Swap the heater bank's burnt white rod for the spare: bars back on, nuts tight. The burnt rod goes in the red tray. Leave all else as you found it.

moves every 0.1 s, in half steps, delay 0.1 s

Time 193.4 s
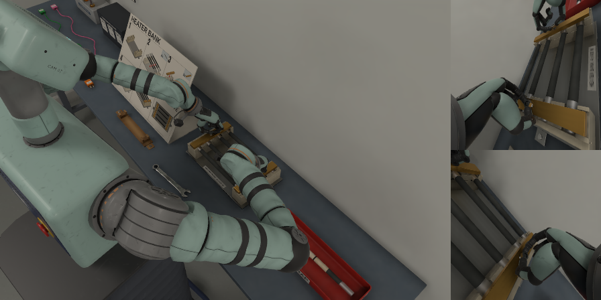C550 R523737420500600500569499573004t514528590i517551593m506537553e532680332 L487738466500600500401500490003t514471589i515449592m505462552e393672473

R504496502497422500500t499495500i499504499 L499496496501430501500t500505500i500497499m500500501
R507496502500408500500t500497500i499505499m500499504e540424499 L497498497503414500500t500506501i499496499m500501505
R506494503501412501500i498504499m500499506 L497498497503416500500t500503501i499496500m500501507
R498492504500420503500m500499506 L497496497503424500500i499498501m500501507
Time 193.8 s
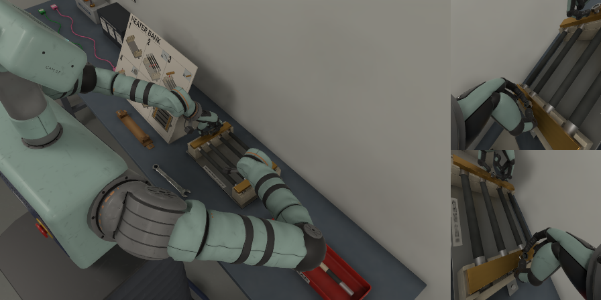C550 R524737420500600500516500599010t514524590i516555592m506537555e540666331 L486738465500600499420499440009t514476590i515445591m505463555e395683465

R496494504499424501500i499500500m499500505e520418555 L497498497503428500500m500500505
R498494504500430500500m499500504e510446546 L496498498503432500500m500500503
R498494504501434499500e495506518 L496498498503436500500m500500502
R490494501500434500500 L496498496503438500500
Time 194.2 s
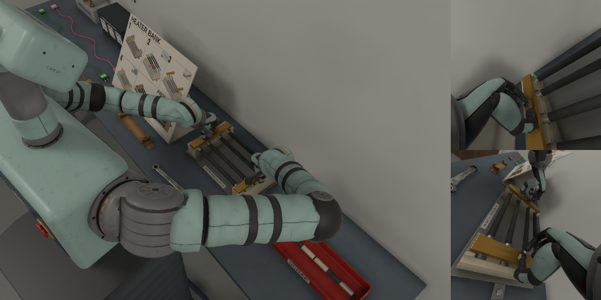C550 R523737422501600500461501592010t514524590i515556591m505536562e542657339 L486738465500600499460499408010t514477590i514444592m505464561e403692455

R490496498500428503500 L497498494503432500500
R497500497501416501500t501500500 L500496497503420500500
R500502497500416500500 L499498499501420501500e568512426
R499502499500430500500 L499498499501436501500
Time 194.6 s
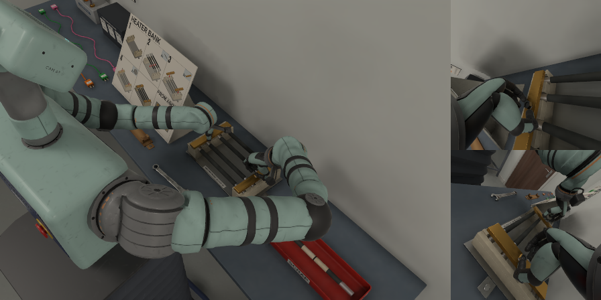C550 R522737421500600501416500555010t514523590i515556592m505536562e538665346 L486738464501600499513499401010t514477590i514444592m505464562e415697440

R497500500499454499500 L497496500504456502500
R497496500499480499500
L494498497501494501500
R496496498 L496498496500498500500
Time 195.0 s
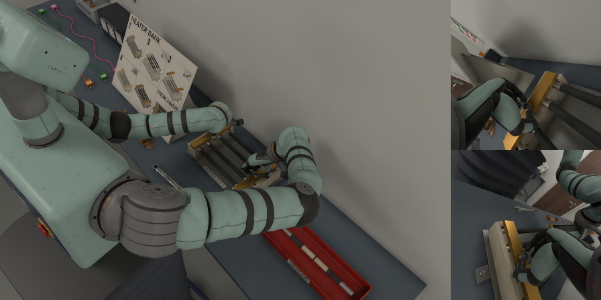C550 R523738421499600501404499529010t515523590i515556592m505536562e536666351 L486738464500600500539500408010t514477590i514444592m505464562e420697434

hold
Rt500505500i500495500 Lt501495500i501505500
R499500501 L497496500
Ri500495500 L497496500500502500500i501505500
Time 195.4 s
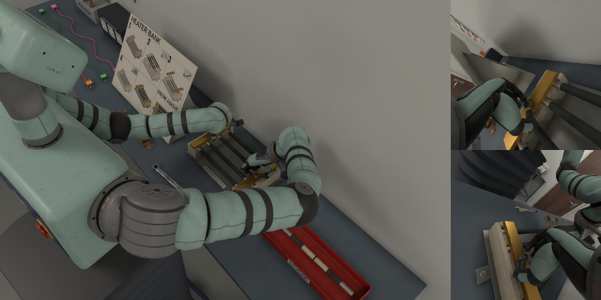C550 R522738421500600501404500529007t515525590i515554592m505536562e535666351 L486738464500600500539500408007t514475590i515446592m505464562e421697434

R497498500t500497500i501495500 L496498498i500505500
R496498498500504500500i501495500 L496500498500504500500t500502500i500502499
R496496498500510500500t500497500i501495500 L497498500500508500500t500499498i500505497m500500499
R497496500499518499500t500499500i500499499 L497498500500516500500t500495497i501507496m500500497
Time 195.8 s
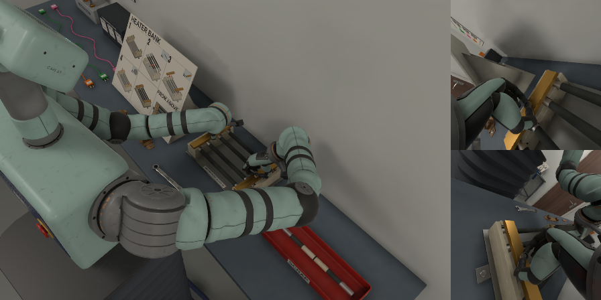C550 R522738421500600500405500532006t515524590i516549592m505536562e536666350 L486738464500600500537500407004t515474591i515449592m505464562e420697435

R500498500499528499500t500504499i500497498m500500499 L497498500500524500500t501494497i502507496
R500496497500538500500t501508497i501494496m501500497 L497498497499536499500t501493497i502508496m500500497e469496540
R499496496501550501500t501506498i501495497 L496496498499546499500t501493497i502508496m500500497
R499494499500562500500t501505498i501495497m500500497 L497496500500556500500t500496499i500506498
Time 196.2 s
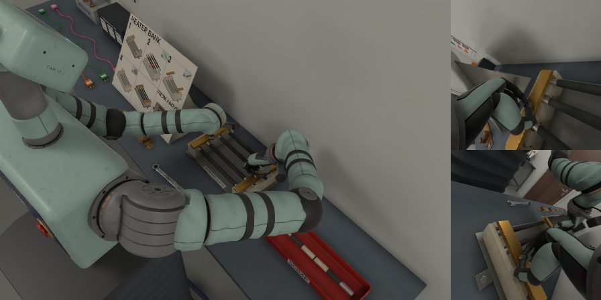C550 R523738421500600500416500554003t515526590i516547591m505536561e538665343 L486738464500600500515500401002t515472589i516451591m506464559e412697443

R496494498501570499500t501505498i501494497m500500497e520468468 L497496500500564500500t500499500i500504499m500500497
R497492500501574499500t501507497i501493496 L497496500499566499500
R500492497500572500500m500500497 L497496500499564499500t500498499i501505497m500500497e458462563
R500492497501566501500t501510496i501491495e505488485 L499496501499562499500t500496499i501507497
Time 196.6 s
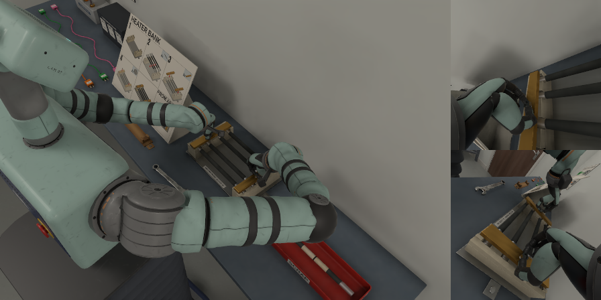C550 R523738421501600499456501590003t514526590i516547591m505536557e542656339 L486738465500600501467501406002t515472590i516450592m506464555e402691456

R499494496501568501500m500500497e493544460 L499496501497566500500t500495498i501508496m500499498
R502494493501580499500 L500496500499574501500
R503494494502586496500 L500496500499576499500t500493497i502509495
R500496494503584497500i502490495m500501499 L500496500499574499500m500499499
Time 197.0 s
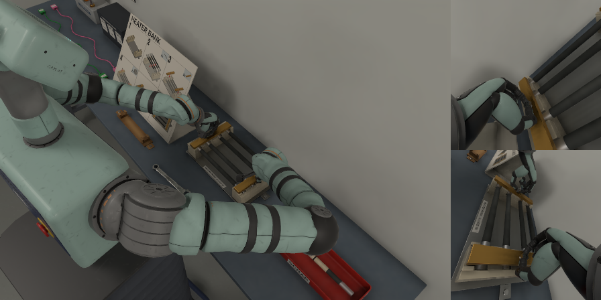C550 R523738421499600499511501599002t514527590i515547592m505536554e539668331 L486738465499600501423500436002t515472590i515451591m506463553e395681467

R496496493503578497500 L500496500499568499500
R496496493500568497500 L499496499499560499500
R495498494500558497500 L499496499499552499500
R495498494500546497500 L497498497497542500500
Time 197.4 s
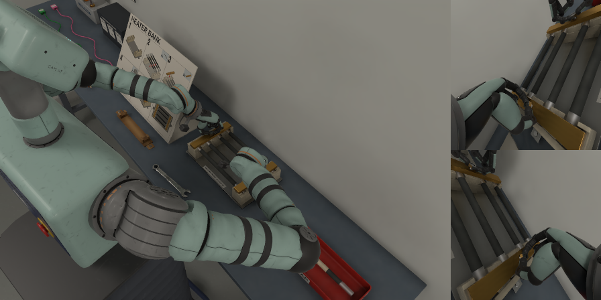C550 R523738420499600500561501579002t514528590i517548592m505537553e532680332 L487738465500600501402500481002t515471589i517451591m505462552e393672473

R495496494500530497500e485518516 L497498497499526501500
R495496494499514499500 L496496498500510500500
hold
L496498496500500500500
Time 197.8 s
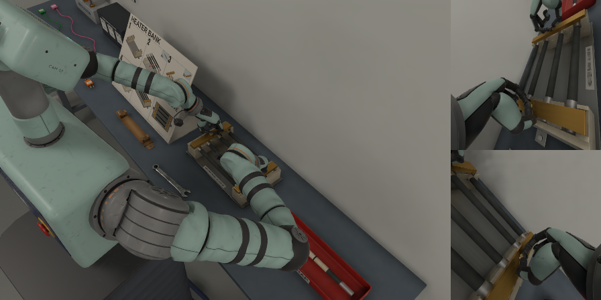C550 R523738420499600500575500566002t514528590i517548592m505537553e531682334 L487738466500600500400500498002t515471589i517451591m505462552e394669474

Rt503507497m500501499
R497496497500500500500 L496496498
hold
hold
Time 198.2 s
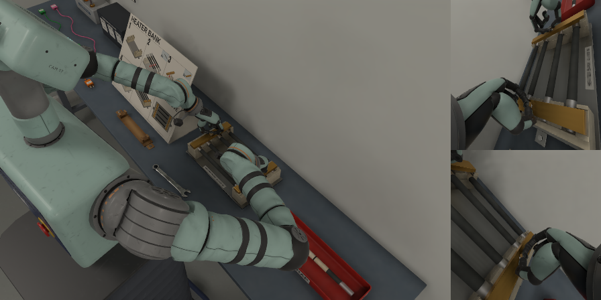C550 R523738420499600500575500566003t514528590i517548592m505538553e531682334 L487738465500600500400500498002t514471589i517451591m505462552e394669474

L497496497
Lt502494498
R494496497t501503499i500495498 Lt501497499i500504498
R493498495499498499500t500499500i500500501 L494498497500498500500t500501500i500500501
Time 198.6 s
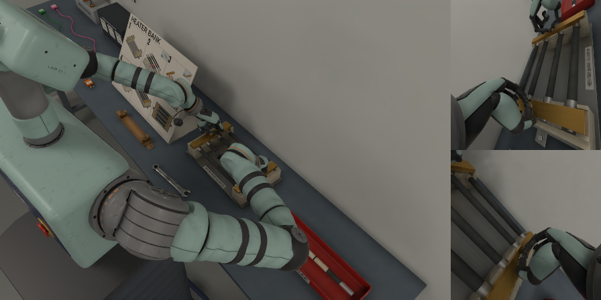C550 R523738420499600500576500566003t515527591i517548592m505538553e531682334 L487738465500600500400500498002t515471590i517451591m505462552e394669474

R493498495499494499500i500501500 L494498497500494500500i500499500
R496498496500488500500t500498500i500501499 L496498498500488500500t500502500i500499500
R497498497500472500500t500497500i500501499 L497498497500474500500t500503500i500499499
R500496500499452499500t500495500i500502499 L499496499500456500500t499504500i500497499
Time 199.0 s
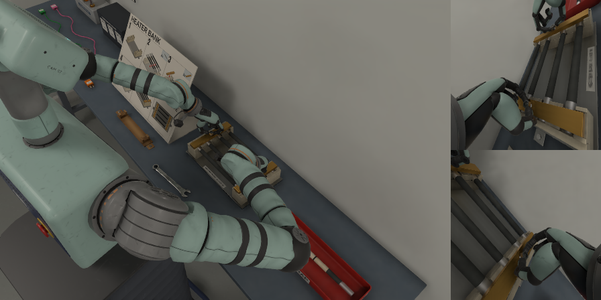C550 R523738420500600500567500574007t515526591i517551593m505538553e532680333 L487738465500600500401500488006t515473590i517448592m505462552e393671473

R504496502499430499500i499506499m500499504 L497496500501436501500
R506496503499412501500t500499500i499506498m500498506 L497496500501418501500t500501500
R506494503500410503500i498503499m500499507e538420509 L499496499501414499500
R500492503501418501500m500500506 L499496499501422499500
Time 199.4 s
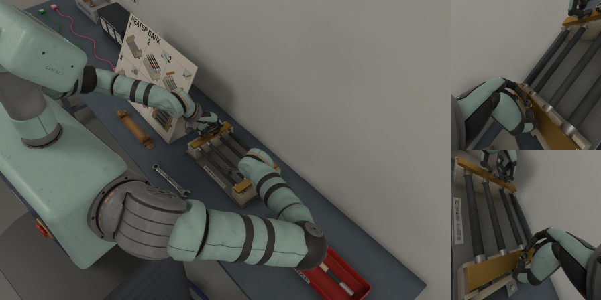C550 R523738421500600499513501599011t515523591i516557591m505536558e539667331 L486738465500600499422499438009t514475590i517445591m505462552e395682466

R496492504501426501500i499499500m500500504e524414549 L499498499503430500500m500500502
R497494503500430500500e513424556 L497498497503434500500t500501500i499500500m500501505
R500494503500436500500i500499500e500482530 L496496498503436500500i498499500
R494496503500438500500m500500501e490536507 L497498497503438500500m500500505
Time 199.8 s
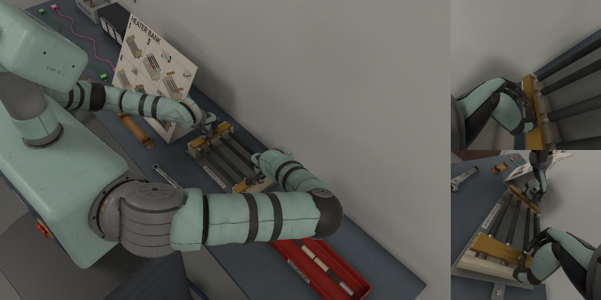C550 R523737422501600500460501592010t515523591i515556591m505536562e542655339 L486738465500600499461499408009t514476590i516445591m505463556e402691457

R487498498500434503500 L499498496503438500500t500501501m500500505
R494498497501422501500 L500496497503426500500e558524433
R497502497500412500500 L499496499501416501500m500501503
R499502499500422500500 L497496500501428501500
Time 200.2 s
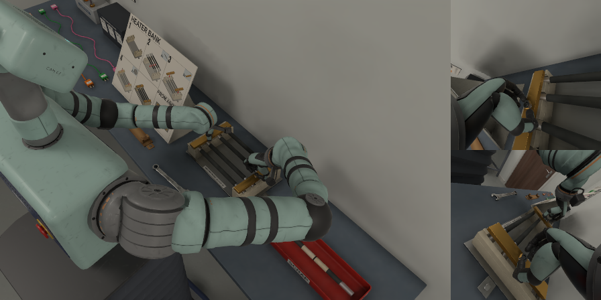C550 R522738421500600500416500555010t515523591i515555591m505536562e538664345 L486738464501600499514499401010t514476590i515444591m505463561e414696442

R499500501500442500500 L497498500501446501500m500500501
R496498501499468499500 L496498498503468500500
R496496498499488499500 L494496497503488500500
R496496498499498499500
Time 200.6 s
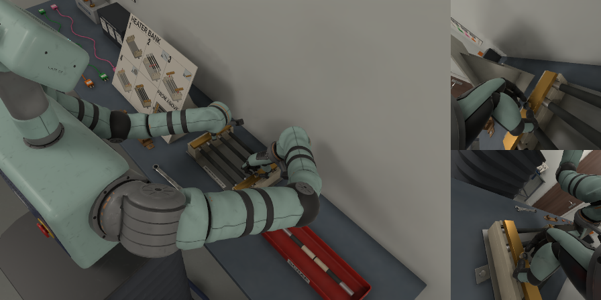C550 R522738421499600501404499529010t515523591i515555591m505536562e536666351 L486738464501600499539499408010t514477591i515444591m505463562e420697435

hold
Rt500502500i500498500 Lt500498500i500502500
R500500500t499505500i500495500 Lt500495500i500505501
Rt500505500 L499496501
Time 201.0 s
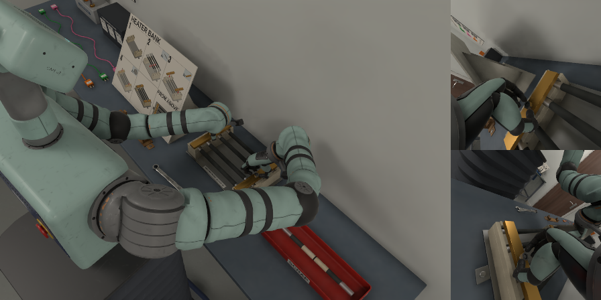C550 R522738421500600500404500529008t515525591i515554592m505536562e535666351 L486738464500600500539500408008t514475591i515446592m505463562e420697435

Ri501495500 L497496500i500505500
R496498498500502500500t500497500i501495500 L496498498500502500500t500503500i501506500
R496496498500508500500i501495500 L496498498500506500500i501506500
R497496500499514499500t500500499i500499499 L497498500500512500500t501500498i501503498
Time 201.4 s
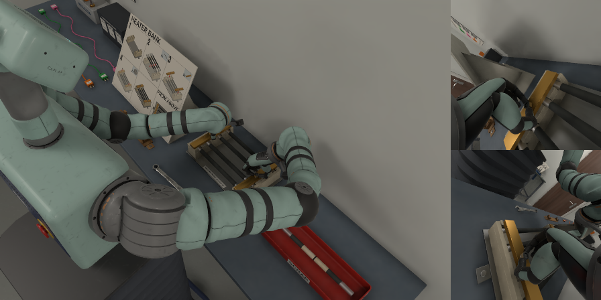C550 R522738421499600500405499530005t514525591i516549592m505536562e535666351 L486738464500600500538500407005t514474591i515450593m506463562e420697435

R499496499500522500500t500505497i500496497m500500498 L499498499500520500500t501494497i501505495m500500497e485496525
R500496497500532500500t501507497i501496497m500500497 L497500497500530500500t501491496i501508494
R499496499500544500500e513488467 L497498497500542500500
R499494499501556499500t501507498i501494497m500500497 L499498499500550500500t501493497i502509496m500500497
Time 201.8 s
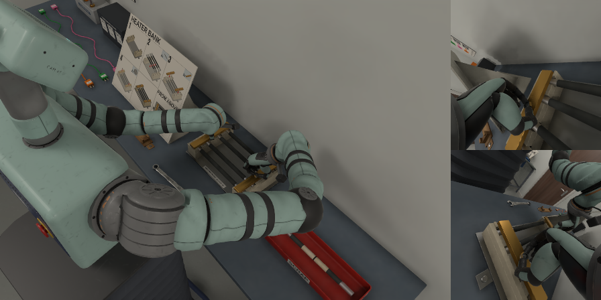C550 R523738421500600500416500554003t514526590i516548591m505537560e538665345 L486738464500600500515500401002t515472589i515451591m506463559e414696442

R497494497501566499500i501493497m500500497 L497498500499560499500
R497494497500574500500t501508497 L497496500497568500500m500500497e452470569
R499494499500572500500t501509496i501492496m500500497 L499496499499566501500t500494498m500500497
R501494499500568500500t502510496i501491496e510468496 L499496499500562500500
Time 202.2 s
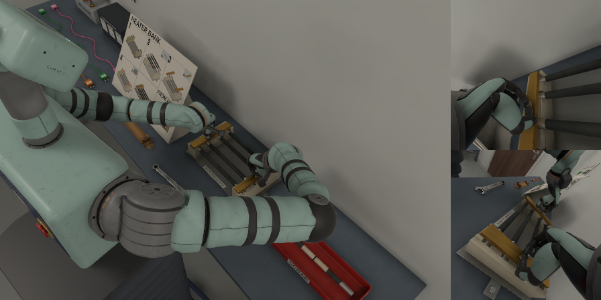C550 R523738421501600499455501589003t514526590i516547591m505537557e542657339 L486738465499600500466500406002t515472589i517451591m506463556e404691455

R500494497501568501500m500500497e498520472 L499496499499562499500
R500494494503576500500 L499496499497572500500m500500498
R505496493501586499500 L500494497497580500500
R502496493500588497500m500501498 L499494499499578499500e476448544
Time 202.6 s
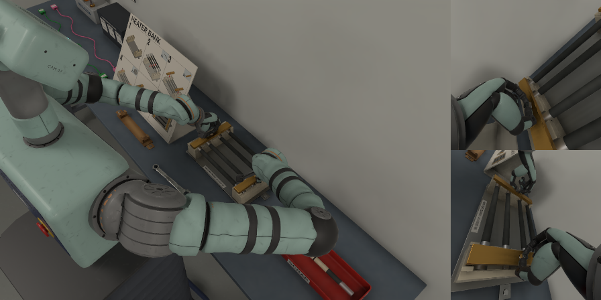C550 R524738421499600499512501599002t514527591i515547592m506537554e540667331 L487738465499600500422499437002t514471589i517451591m506463554e396682466

R499498493502582496500 L499496499499572499500
R496498493502572496500 L499496499499564499500
R496498493500562497500 L497496497499554499500
R496498493499550499500 L497496497497544500500
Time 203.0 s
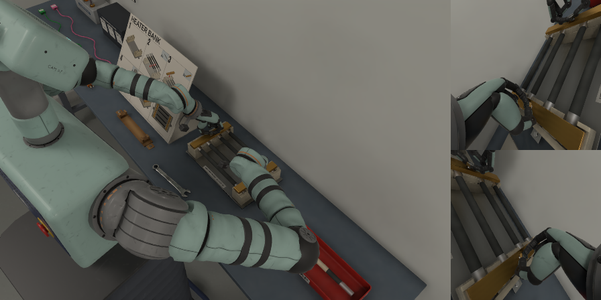C550 R524738420500600500558500581002t514527591i515548592m505538553e534677331 L487738465500600501403500478002t514471589i517451592m506463553e394674472

R495498494499538499500 L497496497497534500500
R496500496499520499500 L496496496500518500500
R496498496499506499500
hold
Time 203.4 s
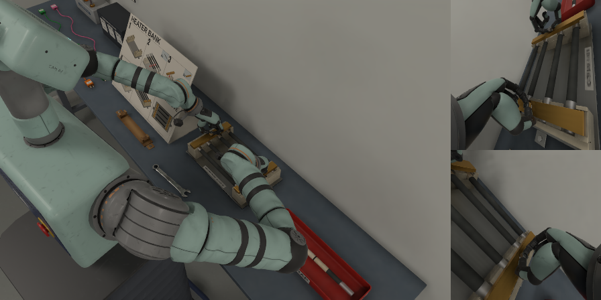C550 R524738420500600501575500566002t515528590i515548592m505538553e530684333 L487738465500600500400500498002t514471589i517451592m506463553e395668474

hold
R496500496t501506497i502493496 L496496498t502496498i500507496m500499499
R496502496499498499500t500502499i500498499 L496494498500498500500t501499499i500502499m500499500
R496500496499492499500t500499500i500501500 L496494498500492500500t500501500i500499500m500501500
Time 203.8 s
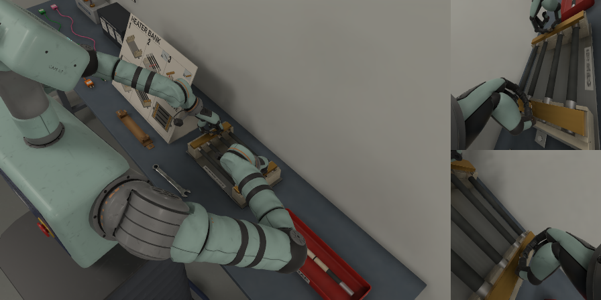C550 R524738420500600501575499566003t515527590i516548592m505538553e530684333 L487738465500600500400500498003t514472589i516450592m506462553e395668474

R497500497499484501500t500498500i499501500 L496494498500484500500t500502500m500501501
R500500497499466501500t500498500i500501500 L497496500500468500500t500502500i501499499
R501498499497446500500t500497500i500502500 L499496501500450500500t499503500i500499499
R503496500497424500500t500495500i499507500m500499502 L499496501500430500500t499504500i500498499
